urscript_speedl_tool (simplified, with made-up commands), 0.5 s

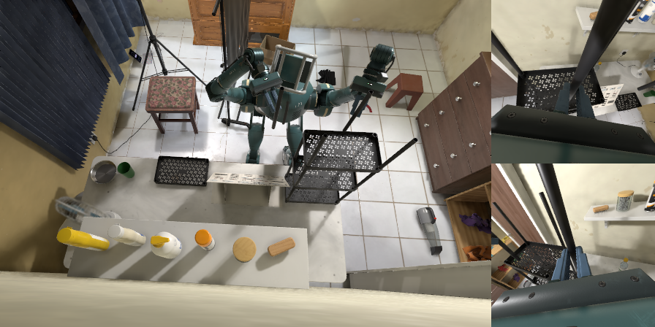R 126 850 580, 40 32 -86, -91 1 -42, 13. L 421 852 565, -29 65 -71, -92 1 39, 13. Base. Camera 1582, 2 92 39, 100 -2 0

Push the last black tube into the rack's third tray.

right: speedl(in_tool([0.000, 0.000, 0.000, 0.00, 0.00, 0.00]), a=5)
right: rq_move(254)
left: speedl(in_tool([0.000, 0.000, 0.000, 0.00, 0.00, 0.00]), a=5)
left: rq_move(254)
set_base([-0.013, 0.115, -0.002])
